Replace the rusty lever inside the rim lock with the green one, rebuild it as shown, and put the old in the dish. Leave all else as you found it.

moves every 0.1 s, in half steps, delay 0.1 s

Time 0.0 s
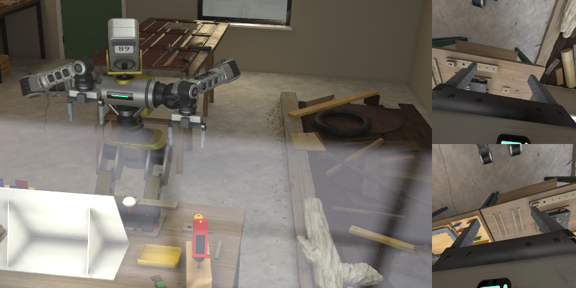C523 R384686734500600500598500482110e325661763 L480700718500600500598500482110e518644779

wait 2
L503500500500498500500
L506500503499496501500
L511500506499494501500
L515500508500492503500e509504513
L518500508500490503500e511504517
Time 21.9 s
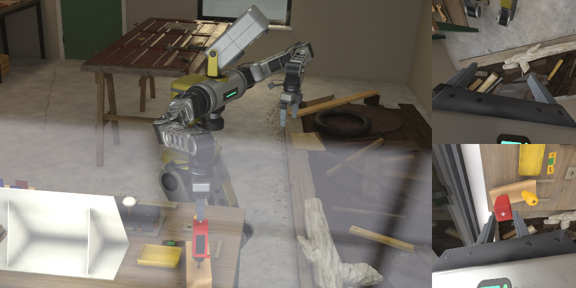C523 R496695579500600501493499600037e469655644 L582692768500600500550500586110e601636838

hold
hold
hold
hold
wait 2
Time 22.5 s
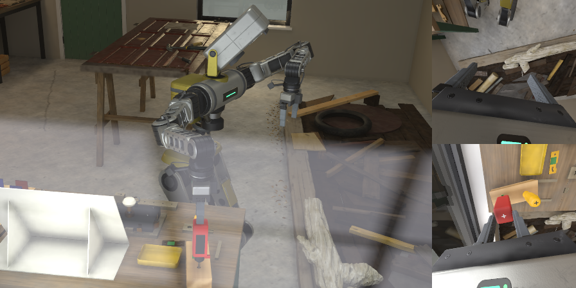C523 R496696579500600500493500600037e468656644 L581692768500600500550500586110e601636838

R500500500500500500522
hold
hold
hold
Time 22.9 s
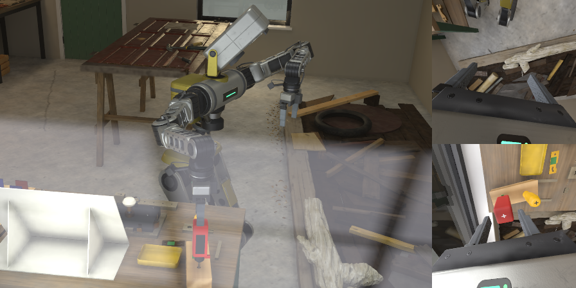C523 R496696579500600500493500600059e468656644 L581692768500600500550500586110e601636838

R500512500
R501532499
R501554499
R501570499
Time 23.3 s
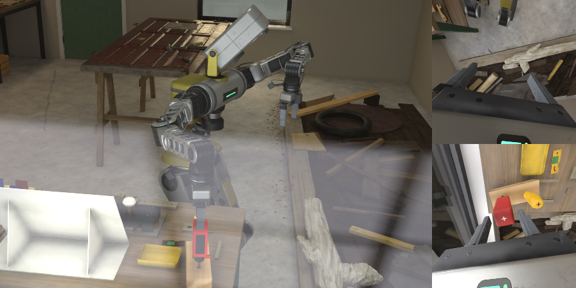C523 R496700579500600500493500600059e467657644 L581692768500600500550500586110e601636838

R500568500
R500554500
R500532500
R500512500
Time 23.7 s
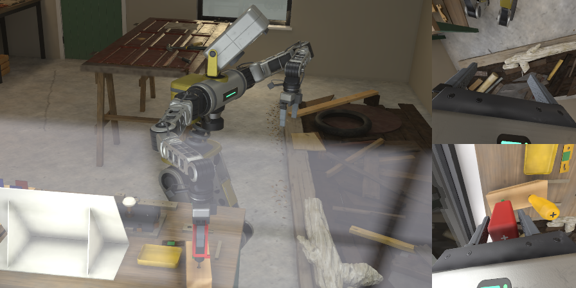C523 R496714579500600500493500600059e466661644 L581692768500600500550500586110e601636838

hold
R500500500
hold
R500500500500500500460
R500500500500500500460
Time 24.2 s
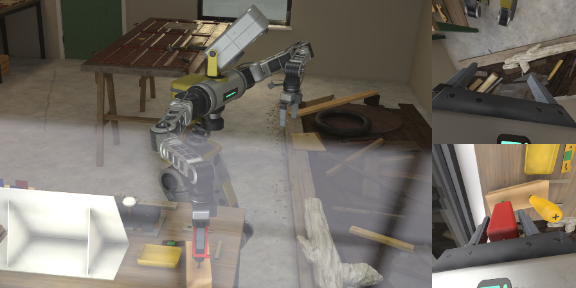C523 R496714579500600500493500600058e465662644 L581692768500600500550500586110e601636838

R500500500500500500460
R500500500499500501490
R500486500499500501490
R499464499500500500490
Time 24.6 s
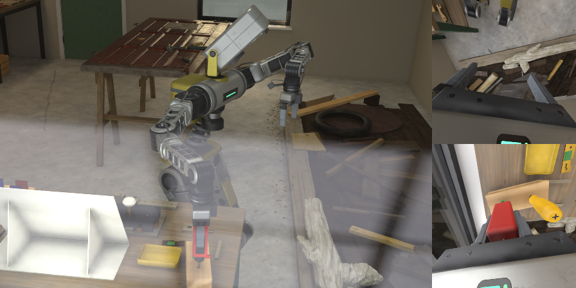C523 R496714579499600500493500600042e465662644 L581692768500600500550500586110e601636838

R500442500
R501430501
R501424501
R500422500
